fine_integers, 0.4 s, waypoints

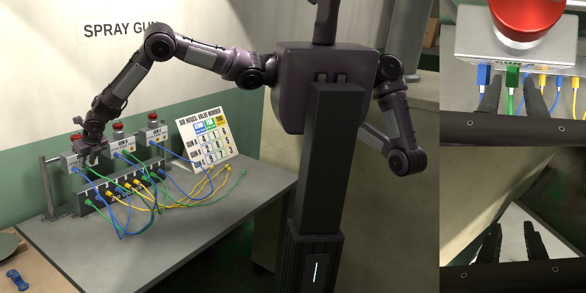R 354 -171 215, 45 6 -89, -89 11 -44, 28. L 146 803 237, 32 31 -89, 71 -71 0, 28. Base. Camera -1105 417 846, 91 -8 -40, -7 -100 3
35448,-17116,21457,-18312,20264,-3689,2835,14584,80251,23719,-26794,-11091,-6364,2835,0,0,0

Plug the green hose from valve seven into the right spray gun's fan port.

35364,-17231,21470,-18307,20258,-3697,2835,12045,74654,28258,-26739,-10615,-7015,2835,6,10,0
